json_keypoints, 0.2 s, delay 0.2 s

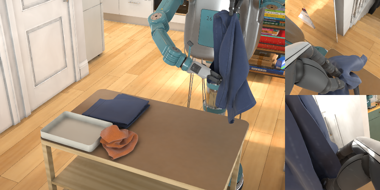R 466 99 1134, -64 55 -53, 66 75 -1, 19, tips 15 30 124, 21 64 125, 4 64 125. L 415 122 1409, 64 0 -77, 72 -34 60, 0, tips 17 -36 126, 22 -52 126, 4 -49 126. Base. Camera 1934 425 1829, -80 -38 -47, -43 90 0
{"right": {"points": [543.4, 32.9, 1197.4, 453.5, 84.5, 1133.9, 479.2, 114.1, 1133.6], "thumb": [14.9, 29.8, 124.1], "index": [21.3, 63.8, 125.4], "middle": [4.0, 64.2, 125.1]}, "left": {"points": [338.9, 122.1, 1501.4, 422.7, 119.0, 1414.9, 408.2, 125.8, 1403.0], "thumb": [17.3, -35.7, 126.0], "index": [22.2, -52.1, 126.2], "middle": [3.8, -48.7, 126.2]}, "base": [0.0, 0.0, 0.000]}

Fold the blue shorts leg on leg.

{"right": {"points": [543.3, 32.9, 1197.5, 453.2, 84.4, 1134.0, 479.2, 114.2, 1133.7], "thumb": [15.1, 30.2, 124.2], "index": [21.2, 64.0, 125.5], "middle": [4.0, 64.2, 125.0]}, "left": {"points": [338.7, 122.2, 1502.1, 422.6, 119.2, 1415.7, 408.1, 126.0, 1403.7], "thumb": [16.8, -55.1, 119.9], "index": [19.9, -40.1, 122.2], "middle": [4.5, -42.6, 123.1]}, "base": [-0.1, 0.0, 0.000]}
